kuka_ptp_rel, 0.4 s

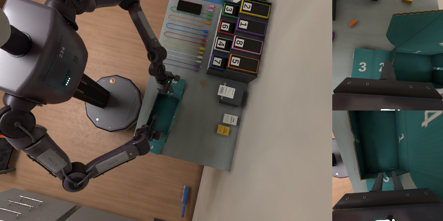R joints 47 35 -74 85 -57 -31 32, 488 -107 67, 19 17 -97, 98 -4 19, 25. L joints 25 44 -58 98 -33 -42 95, 494 135 76, 45 -19 -87, -5 -98 18, 0. Torso joints 928. Base. Camera 551 -105 1246, -4 11 -99, 94 33 -1

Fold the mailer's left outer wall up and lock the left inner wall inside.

R: PTP_REL {A1 -0.04, A2 0.05, A3 -0.01, A4 0.04, A5 0.08, A6 0.01, A7 -0.04}
R: GRIP(25.6)
L: PTP_REL {A1 -0.32, A2 7.84, A3 6.35, A4 -5.85, A5 -6.44, A6 17.10, A7 0.49}
